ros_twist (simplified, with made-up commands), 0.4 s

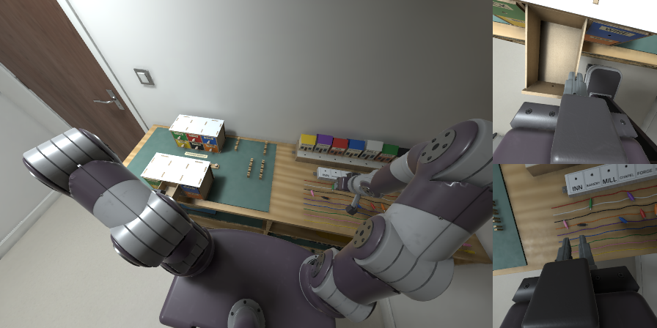R 413 -301 217, 45 0 -89, 0 -100 0, 18. L 224 405 142, 32 0 -95, 0 -100 0, 2. Base. Camera 13 16 824, 58 12 -81, 20 -98 0

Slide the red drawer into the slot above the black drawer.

right_twist: {linear: {x: 0.001, y: 0.000, z: 0.000}, angular: {x: 0.00, y: 0.00, z: 0.00}}
right_gripper: {position: 0.018}
left_twist: {linear: {x: 0.127, y: -0.004, z: -0.005}, angular: {x: 0.00, y: 0.00, z: 0.00}}
left_gripper: {position: 0.000}
cmd_vel: {linear: {x: 0.000, y: 0.000}, angular: {z: 0.000}}
